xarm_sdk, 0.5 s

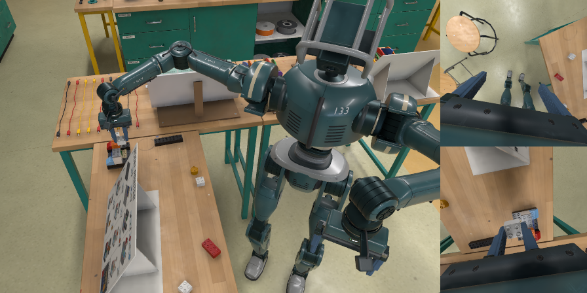R 265 -678 169, 0 2 -100, 62 -78 -2, 31. L 530 160 371, 0 0 -100, 0 -100 0, 110. Base. Camera 969 69 1044, -66 -30 -69, -43 90 1
right.set_servo_cartesian([264.5, -678.5, 168.9, -179.1, -0.5, 38.7])
right.set_gripper_position(236)
left.set_servo_cartesian([529.7, 159.6, 371.3, 180.0, 0.0, 0.0])
left.set_gripper_position(850)
base.move(0.0, 0.0, 0.0)

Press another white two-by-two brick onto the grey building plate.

right.set_servo_cartesian([267.6, -719.5, 109.0, -179.5, -0.3, 38.1])
right.set_gripper_position(0)
left.set_servo_cartesian([529.7, 159.6, 371.1, 180.0, 0.0, 0.0])
base.move(0.0, -0.1, 0.0)
